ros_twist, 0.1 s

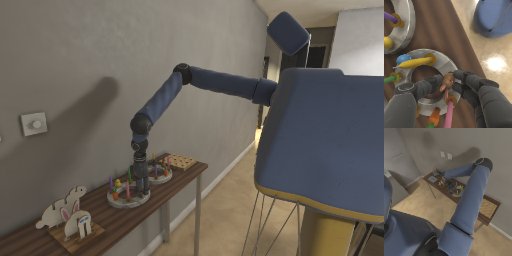R 708 141 66, 10 -12 -99, -76 63 -15, 19, tips 0 -22 177, 15 20 178, -15 19 178. Base. Camera 138 944 659, 34 -90 -26, -93 -36 3

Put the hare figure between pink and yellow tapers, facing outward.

twist: {linear: {x: 0.003, y: -0.004, z: -0.015}, angular: {x: 0.00, y: 0.00, z: 0.00}}
gripper: {position: 0.005}
thumb: {thumb_x: 0.000, thumb_y: 0.000, thumb_z: 0.000}
index: {index_x: 0.000, index_y: 0.000, index_z: 0.000}
middle: {middle_x: 0.000, middle_y: 0.000, middle_z: 0.000}
cmd_vel: {linear: {x: 0.000, y: 0.000}, angular: {z: 0.00}}
